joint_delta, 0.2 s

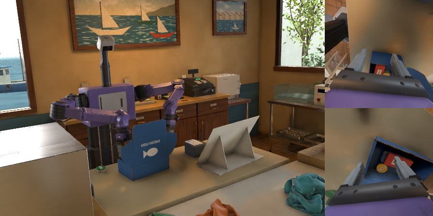R joints 95 37 74 117 -68 -89 74, 413 -79 132, 4 2 -100, -54 84 0, 84. L joints 120 75 47 131 -64 -77 -16, 380 237 143, 1 -21 -98, 100 3 0, 69. Torso joints 788. Base. Camera 1896 -823 726, -81 55 -20, 57 82 -5

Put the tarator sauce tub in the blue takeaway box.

R495513485529571422382500 L502500500501501498501500 T499 B500500500
